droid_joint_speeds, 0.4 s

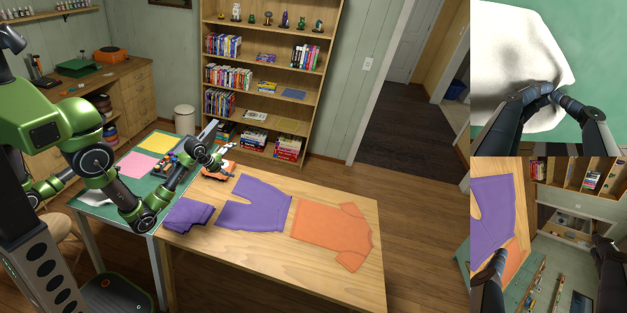R joints 18 12 123 -13 -100 -20, 624 -416 1120, 91 -27 -31, 38 25 89, 126, tips 0 -75 146, 12 74 147, -12 74 147. L joints -1 -17 116 39 -91 103, 361 147 825, 0 0 -100, 14 -99 0, 0, tips 0 11 144, 12 -1 145, -12 -2 145. Torso joints 658. Base. Camera -300 -907 1895, 72 37 -58, 50 -87 6

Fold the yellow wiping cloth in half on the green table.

[0.00, 0.00, 0.00, 0.00, 0.00, 0.00, 0.00, 0.000, 0.000, 0.000, 0.000, 0.000, 0.000, 0.000, 0.000, 0.000, 0.00, 0.00, 0.00, 0.00, 0.00, 0.00, 0.71, 0.000, 0.050, 0.012, 0.000, -0.055, 0.007, 0.000, -0.057, 0.008, 0.000, 0.000, 0.000, 0.000]
